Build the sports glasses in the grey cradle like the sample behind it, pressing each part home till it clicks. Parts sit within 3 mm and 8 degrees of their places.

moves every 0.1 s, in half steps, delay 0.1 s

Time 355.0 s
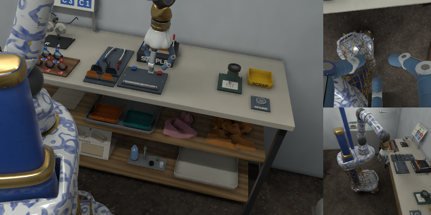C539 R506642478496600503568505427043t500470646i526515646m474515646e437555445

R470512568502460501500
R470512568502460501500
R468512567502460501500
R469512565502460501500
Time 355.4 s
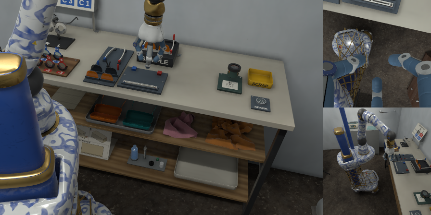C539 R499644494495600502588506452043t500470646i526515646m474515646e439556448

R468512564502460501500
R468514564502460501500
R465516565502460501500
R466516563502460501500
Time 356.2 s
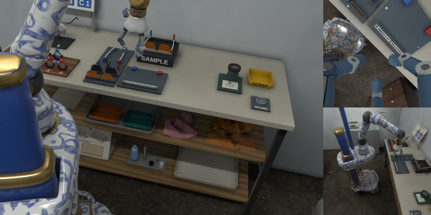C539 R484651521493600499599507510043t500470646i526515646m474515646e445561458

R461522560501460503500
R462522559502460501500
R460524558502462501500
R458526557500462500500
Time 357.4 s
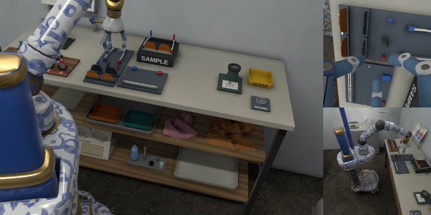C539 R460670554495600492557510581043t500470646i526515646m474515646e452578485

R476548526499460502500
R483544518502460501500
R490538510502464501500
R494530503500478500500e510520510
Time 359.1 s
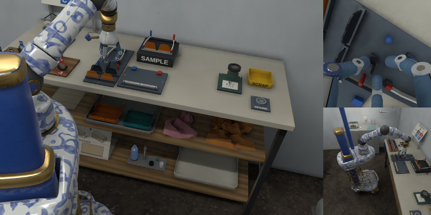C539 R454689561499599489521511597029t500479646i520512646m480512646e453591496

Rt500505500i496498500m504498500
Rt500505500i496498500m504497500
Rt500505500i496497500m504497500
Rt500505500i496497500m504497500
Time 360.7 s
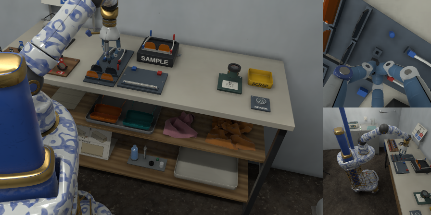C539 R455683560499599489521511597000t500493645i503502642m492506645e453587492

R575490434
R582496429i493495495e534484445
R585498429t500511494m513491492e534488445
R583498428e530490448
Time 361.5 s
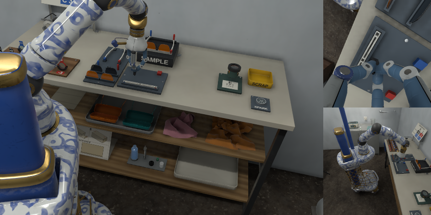C539 R488679532499599489521511597000t500493646i503502643m492506646e465580472

R516518484
R505520496
R500512500
hold
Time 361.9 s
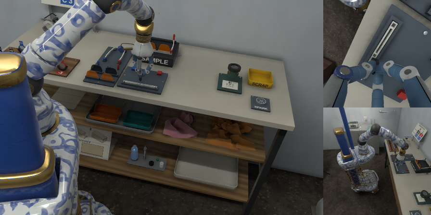C539 R493682528499599488521512597000t500493646i503502643m492506646e467581470

hold
R500500500
hold
R501502498501506498500
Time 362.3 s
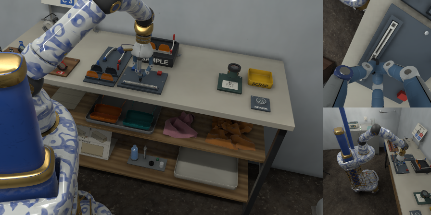C539 R493683528499599488521512597000t500492646i503502643m492506646e467581470

R500502496499512497500
R500508496498510499500
R500514500500504500500
R500512500
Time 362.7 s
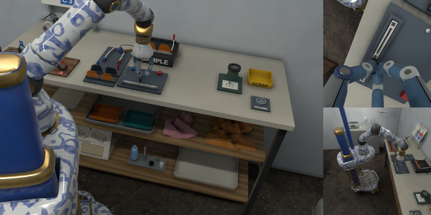C539 R493684528499599488527512596000t500492646i503502643m492506646e467581470

R500508500
R500508500
R500510500t500512493i491494494m514490490
R499514497t500513493i490493493m516489489
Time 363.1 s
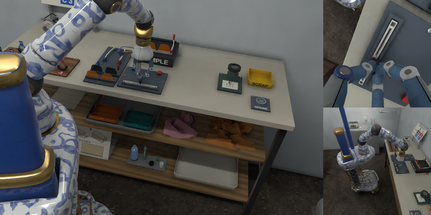C539 R493686528499599489527511596000t500493646i503502642m493506645e467582471

R499518497t500515492i488492491m518488487
R502522497t500515491i487491490m517486487
R502524497
R501520498t500515491m517487487
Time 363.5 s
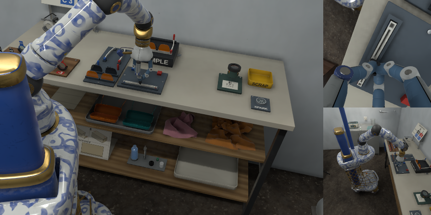C539 R493688528499599488527511596000t500493645i502503642m494507645e467583472

R501524498
R501528498
R501530498
R501532498
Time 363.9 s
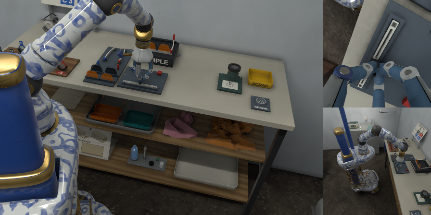C539 R493689528499599489527511596000t500494645i502503642m494507645e468583472

R501530498
R501520498e509510496
R500510500
R500498500
R500490500
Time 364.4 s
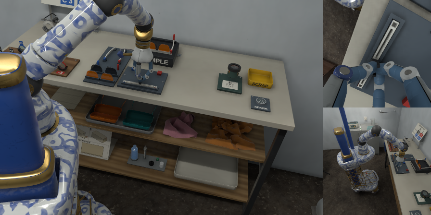C539 R493688528499599488527511596000t500494645i502503642m495508644e468583471

R500492500
R500494500
hold
hold
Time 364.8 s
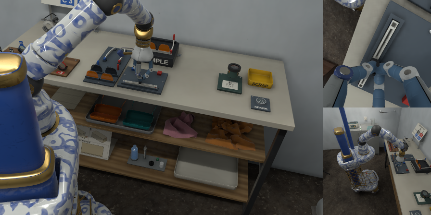C539 R493687528499599488527511596000t500493645i502503642m495507644e468583471

R500504500500504500500
R500506500500510500500
R503506499500512500500
R503502499500510500500
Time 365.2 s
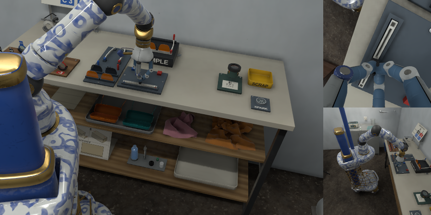C539 R493688528499599488531511595000t500493646i502503643m495507645e468583471

R500500500500506500500
R500502500t500498501i507503504m499496502
hold
hold
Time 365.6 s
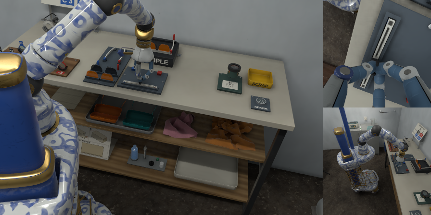C539 R493688528498599488535511593000t500493646i502502643m495508645e468583471

Rt500496500i507503503m495499500
Rt500489500i511505502m488502500
Rt500482500i512507501m481505499
Rt500484500i511507500m483506499
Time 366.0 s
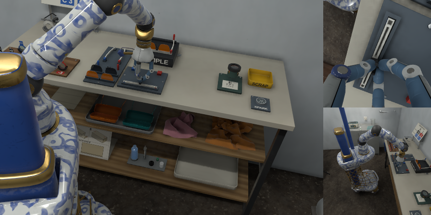C539 R493688528498599488535511593009t500487646i511506647m491507647e468583471

Rt500493500m492505500
Ri503502500m499502501
Rt500502500
hold
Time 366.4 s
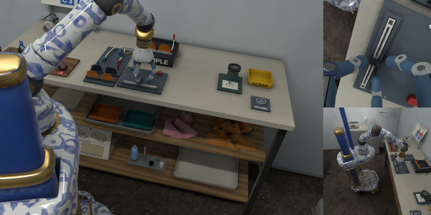C539 R493688528498599488535511593035t500474647i521512647m477513647e468583471

Rm501500500
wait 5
R500496500
R499482502
R497466505501500498500
R488468516503498499500
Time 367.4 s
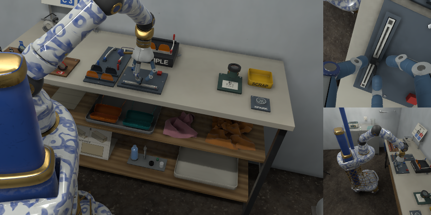C539 R493687528498599489535511593034t500475647i522513647m478513647e467582471

R478478534503496499500
R463490560503494499500
R451498582504494500500
R444500594505492499500e489526551
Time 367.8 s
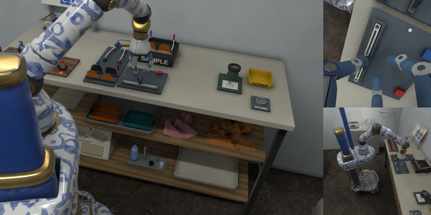C539 R490682533499600490533510594034t500475647i521513647m478513647e464581474

R442502593505490499500
R442502593507492500500
R442504593507492500500
R449510586505492499500
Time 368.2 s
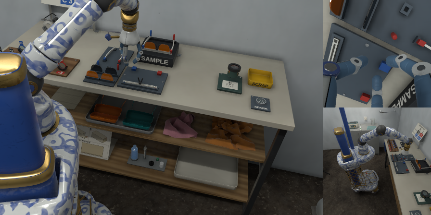C539 R476682555500600494527506596034t500475647i521513647m478513647e461587486

R456518572505492499500
R468530551505494499500
R480536530
R492536514
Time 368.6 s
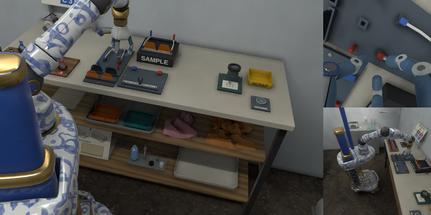C539 R467686570501600497522503598034t500475647i521513647m478513647e456595497

R498530503503500499500
R500516500
R501506498
hold
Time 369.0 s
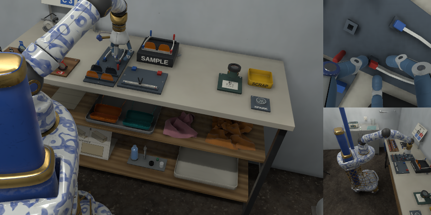C539 R466692572502600499521501598034t500475647i521513647m478513647e456598499

hold
R500498500t500503500i497498500m503498500
Rt500505500i495497500m505497500
Rt500505500
Rt500505500i495497500m505497500
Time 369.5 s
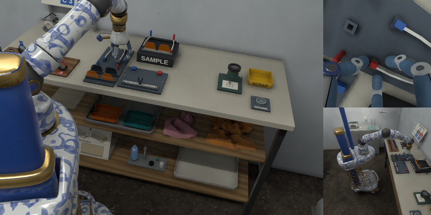C539 R466692572502600499521501598029t500477647i519511647m480511647e456597499

Rt500505500i495497500m505497500
Rt500499500i495497500m505497500
Rt500499500i495497500m505497500
Ri495497499m505497499
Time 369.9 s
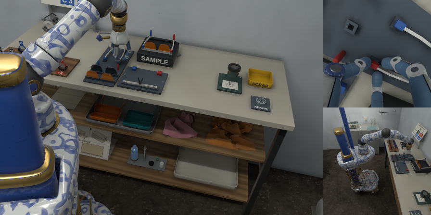C539 R466692572502600499521501598019t500480647i514508647m486508647e456597499

Ri495497499m505497499
Ri495497500m505497500
Ri499500500m504498500
Rt500515494i484491490m515491490
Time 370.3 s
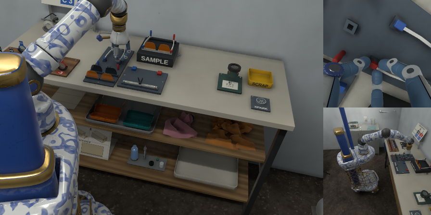C539 R466692572502600499521501598013t500479647i509506647m490505647e456597499

Rt500528484i470483473m529483473
R498498499t500536475i462478458m537478458
R498486499i463478460m536479461
R501472498i464478461m535479462
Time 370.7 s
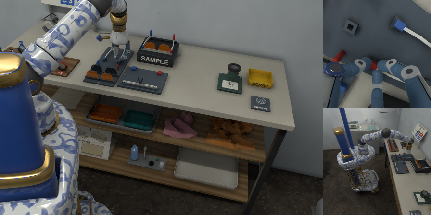C539 R466692572502600499521501598008t500481646i507505646m493504646e456597499

R508464493499500502500t500533477e508488486
R516462484
R532470465
R546480448
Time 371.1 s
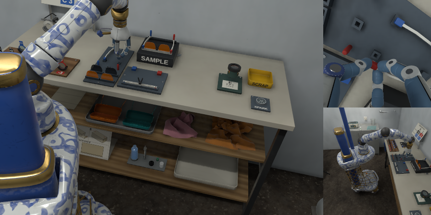C539 R467685570501600498522501598007t500482646i507505645m494505645e457594496

R558488434
R567494428
R569498424
R569498424e529486445
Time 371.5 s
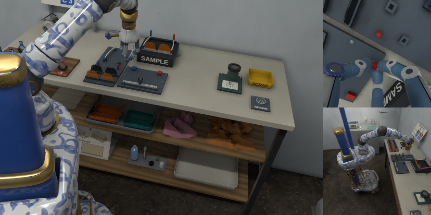C539 R479682558501600498521501598007t500482646i507505645m494505645e462588486

R570496422e529488445
R570498422e525490448
R569498424498500499500e523492451
R568498426
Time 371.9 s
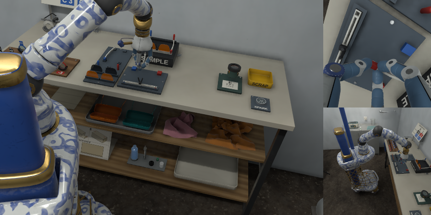C539 R494682541501600498521501598007t500482646i507505645m494505645e468585474

R562500432497500501500
R552506442
R536516461
R520524477
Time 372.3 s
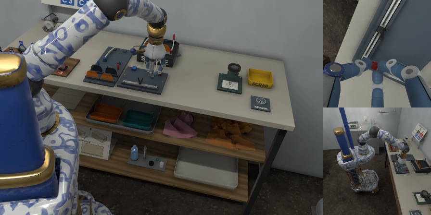C539 R506682528500600497521503598007t500482646i507505645m494505645e472584465

R508524491
R502520497t500533478i464477461m534477462
R500512500
hold
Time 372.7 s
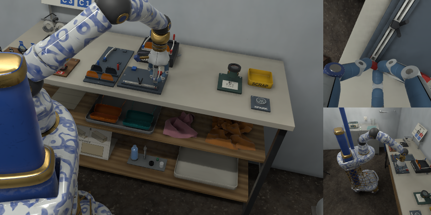C539 R510687524500600497521503598007t500482646i507505645m494505645e474586464

hold
hold
R498502499498500499500
R498506499497500501500
R497508501
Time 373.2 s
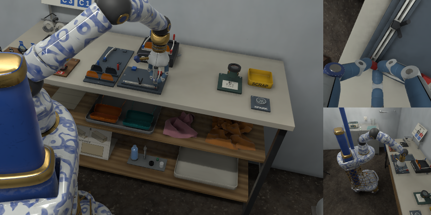C539 R510688524501600497521503598007t500482646i507505645m494505645e474586464

R499508502
R500508500
R500508500
R500510500
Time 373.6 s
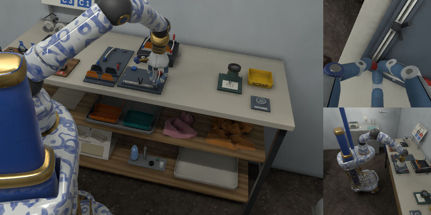C539 R509689524500600496521504598007t500482646i507505645m494505645e474587465

R500512500
R500514500
R500520500
R500524500i465477462m534477463
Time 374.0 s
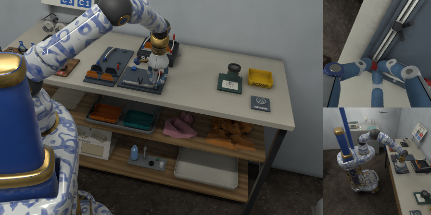C539 R510691524500600496521504598007t500482646i507505645m494504645e475588466

R498526499t500533477i464479462m535479462
R499526497
hold
R498516499
R498508499
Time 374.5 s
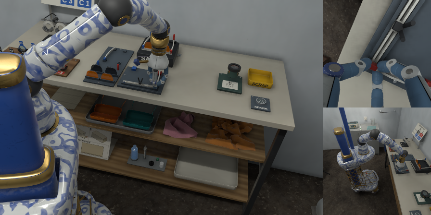C539 R510691524501600496521504598007t500482645i507505644m494504644e475588466

R498498499
R498490499
R500490500
hold
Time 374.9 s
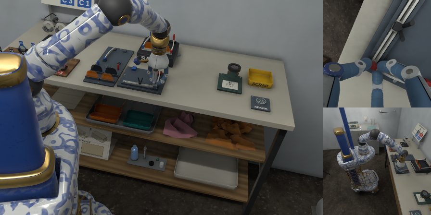C539 R510690524500600496521504598007t500482645i507505645m493504645e474587466

R500498500
hold
Rt500526485i471482474m529483474
R500504500t500509496i489493493m511493493
R500508500t500499500i500500501m500500501
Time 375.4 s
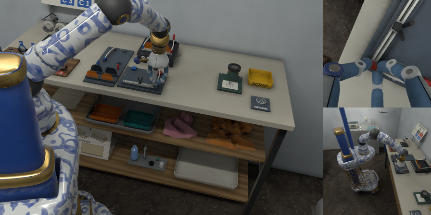C539 R510690524500600496521504598007t500482645i507505645m493504645e474587465

Rt500499500i501500500m499500500
Rt500499499i501501499m499501499
Rt500499499i501501499m499501499
R500498500t500495500i506503500m494504500
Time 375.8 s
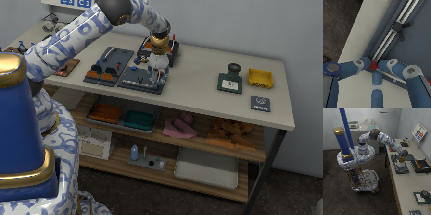C539 R510691524500600496521504598012t500479646i509506646m491506646e474588466

R499482502t500491501i513507501m488507501
R496464502t500493501m488507501e493486492
R488460509t500497501i508504501m492504501e490484494
R476466521t500502500e486484504
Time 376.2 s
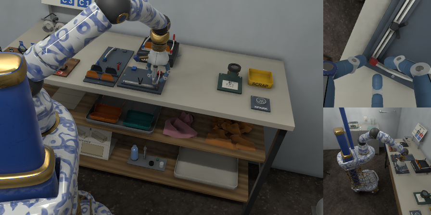C539 R509687524500600496521504598032t500472646i518511646m482511646e473586465

R457476540t500504500e480486519
R438486552e479490529
R426496561
R422500568
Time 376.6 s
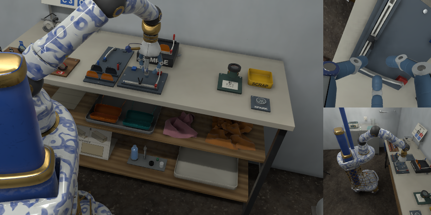C539 R499681533500600496521504598034t500475646i521513647m478512646e470583468

R421502570503500499500
R419502569
R419502569
R419502569
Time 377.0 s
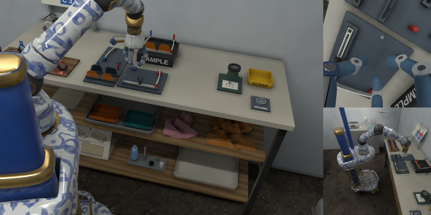C539 R482682548501600497521503598034t500475646i521513647m478512646e464583478

R419502569e475516548
R419502569e475522548
R421502570503500499500
R422504568
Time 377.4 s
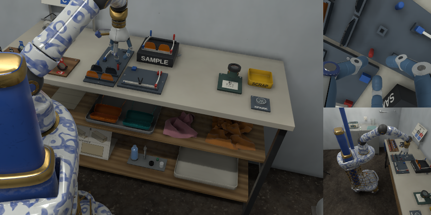C539 R464682562501600497521503598034t500475646i521513647m478512646e457586489

R428510560
R439518550
R460528534
R476536521
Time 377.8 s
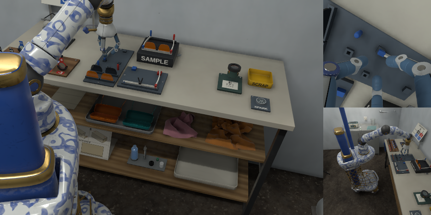C539 R450685574501600498521502598034t500475646i521513647m478512646e450592499

R491536508
R496528502
R498516499
hold
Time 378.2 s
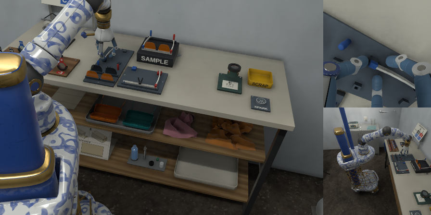C539 R448692576501600498522502598034t500475646i521513647m478512646e448596503

hold
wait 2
R503498499t500502500i498498500m502499500
R503496499502500501500t500504500i496497500m504498500
hold
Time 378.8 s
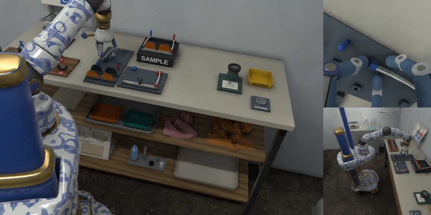C539 R448692576501600498521502598032t500476646i521512647m479512646e448596503

Rt500504500i496498500m504498500
Rt500504500i496498500m504498500
Rt500504500i496498500m504498500
Rt500499500i495497500m504497500
